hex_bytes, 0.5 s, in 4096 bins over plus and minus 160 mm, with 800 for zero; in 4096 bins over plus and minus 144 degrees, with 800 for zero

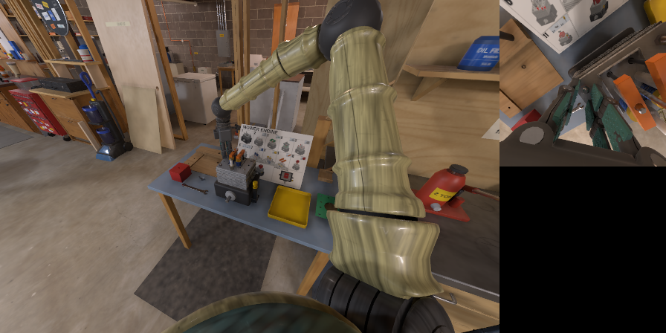R -118 468 710, 0 100 0, 28 0 -96, 21. Base. Head -32 38. Camera 683, 0 62 79, 100 0 0

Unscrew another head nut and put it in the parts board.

86874F7FF8017FDB94CEE800800800800800
